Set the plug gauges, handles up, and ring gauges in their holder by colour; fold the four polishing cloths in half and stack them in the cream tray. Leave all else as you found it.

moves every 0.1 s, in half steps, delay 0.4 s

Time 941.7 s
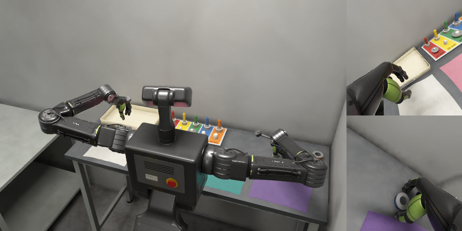C535 R615792565500600500551500586064t515508624i524586625m506587625r490540566l479539559e616728470 L423756613500600500465500406029t515475625i524432625m506431626r490460566l479461560e359709537

Ri500495500
Rt500504500i500495500m500495500
Rt500504500i500495500m500495500
Rt500504500i500495500m500495500
Rt500504500i500495500m500495500
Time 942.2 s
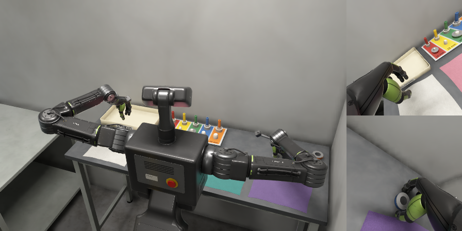C535 R615792565500600500551500586056t515512624i524582625m506583625r490540566l479539559e616728470 L423756613500600500465500406029t515475625i524432625m506431626r490460566l479461560e359709537

Rt500499500i500495500m500495500
Ri500495500m500496500
Rt500502500i500499500m500499500
Rt501512498i499497499m500497499r500501498l500501499
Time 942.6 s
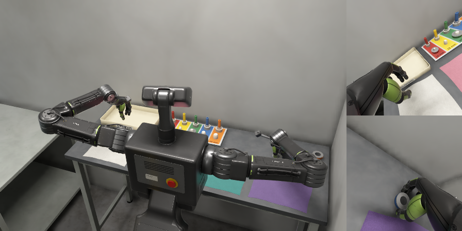C535 R615792565500600500551500586046t515516624i524576625m506577625r490540566l479539559e616728470 L423756613500600500465500406029t515475625i524432625m506431626r490460566l479461560e359709537

R500498498t502521496i499493498m500494498r500500497l501500497
Rt502523495i499490498m500492497r500500497l501501497
Rm500491497r500500497
Rt501521496i499488498m500490498r500500497l501500498
Rr500500497l500500498
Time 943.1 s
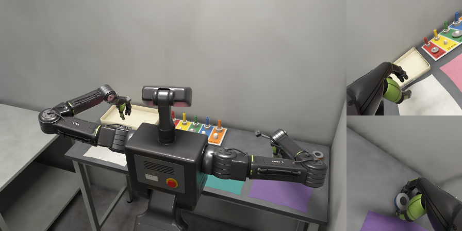C535 R615792565500600500551500586043t515516624i524573625m506574625r490540566l478539559e616728470 L423756613500600500465500406029t515475625i524432625m506431626r490460566l479461560e359709537

Rr500500497l500500498
Rt501519496i499490498m499491497r500500497l500500498
R500490500t501515498i499492499m500493498l500501498
R500478500r500501498l500501498
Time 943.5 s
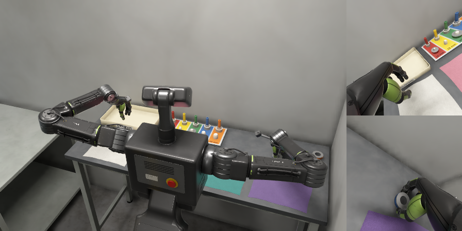C535 R615792564500600500551500586040t515518624i524573625m506574625r490540561l479540555e616728470 L423756613500600500465500406029t515475625i524432625m506431626r490460566l479461560e359709537

R500464500
R498452500
R491446503t501518496i499491498m499492498r499501499l500501499
R478450509t502521496i499490498
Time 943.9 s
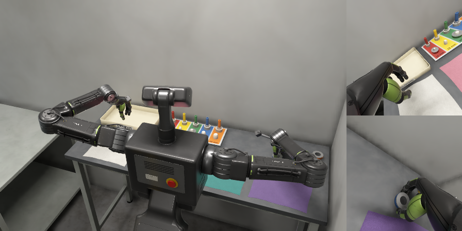C535 R615790565500600500551500586041t515518624i524573626m507574625r491540558l479540552e616727469 L423756613500600500465500406029t515475625i524432625m506431626r490460566l479461560e359709537

R458466521500502500500t502523495i498489497m499490497r499501499
R438482532t502522495m500490497r500501499e506498550
R424492540500502500500r500502499
R422494540500504500500
